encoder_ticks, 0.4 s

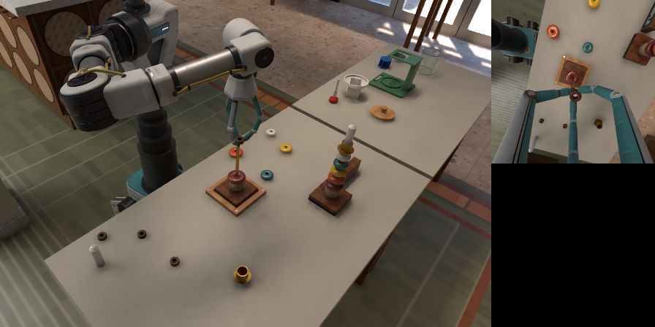R joints 109 44 -87 103 -79 99 -99, 497 -126 239, 0 0 -100, 94 -35 0, 19, tips 0 -10 199, 15 9 199, -17 10 199. Torso joints 261. Base. Camera 912 -789 864, -37 63 -68, 84 54 5
3287,2543,1053,3217,1148,3172,918,19,0,-10,199,15,9,199,-17,10,199,261,0,0,2048

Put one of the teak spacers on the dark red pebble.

3284,2543,1054,3231,1147,3168,932,4,0,-2,196,1,4,195,-3,1,194,261,0,0,2048
